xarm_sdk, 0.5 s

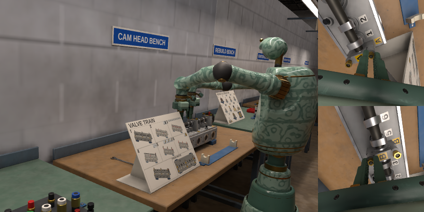R 532 61 193, 0 0 -100, -93 37 0, 12. L 533 269 195, 0 0 -100, -63 78 0, 12. Base. Camera 120 1770 534, 33 -93 -16, -94 -35 6
right.set_servo_cartesian([532.3, 61.1, 193.3, -179.8, -0.1, -111.6])
right.set_gripper_position(95)
left.set_servo_cartesian([533.0, 268.6, 194.8, -179.9, -0.1, -141.2])
left.set_gripper_position(95)
base.move(0.0, 0.0, 0.0)

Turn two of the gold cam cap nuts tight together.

right.set_servo_cartesian([532.7, 61.4, 194.7, -179.8, 0.0, -145.5])
right.set_gripper_position(211)
left.set_servo_cartesian([533.6, 268.8, 195.3, -179.8, -0.2, -174.9])
left.set_gripper_position(172)
base.move(0.0, 0.1, 0.0)
